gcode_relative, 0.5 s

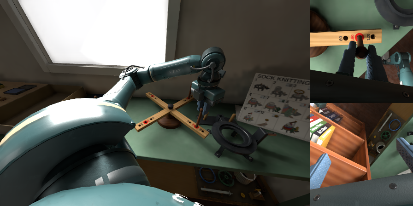R 398 -257 405, 0 0 -100, 0 100 0, 110. L 451 212 195, 16 -4 -99, -26 -97 0, 19. Base. Head 52 36. Camera 83 69 478, 49 64 -59, 79 -61 0

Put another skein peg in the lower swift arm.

T2 G91 G1 X0.0 Y-3.1 Z-13.1 A1.5 B0.1 C0.0 S0.0
